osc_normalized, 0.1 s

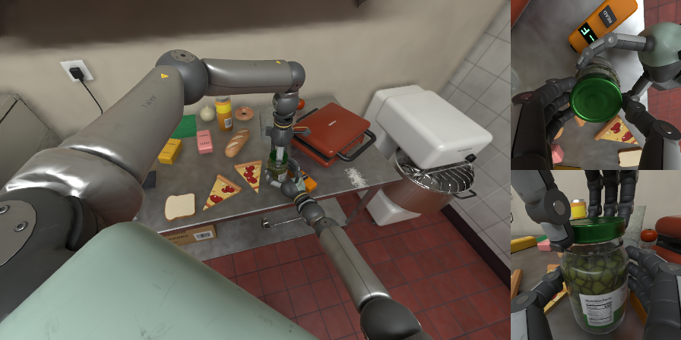R 638 233 860, 56 83 -3, 83 -56 0, 76, tips 0 -48 145, 23 45 147, 0 46 146, -23 46 146. L 642 238 924, 0 0 -100, -91 -42 0, 65, tips 0 42 145, 23 -33 146, 0 -41 147, -23 -33 147. Camera 122 40 1523, 54 31 -78, 50 -87 0

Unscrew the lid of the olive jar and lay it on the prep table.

[0.000, 0.000, 0.000, 0.000, 0.000, 0.000, 0.02, 0.000, 0.000, 0.000, 0.000, 0.000, 0.000, 0.000, 0.000, 0.000, 0.000, 0.000, 0.000, 0.000, 0.000, 0.008, 0.006, 0.002, 0.016, 0.21, 0.000, 0.000, 0.000, 0.000, 0.000, 0.000, 0.000, 0.000, 0.000, 0.000, 0.000, 0.000]
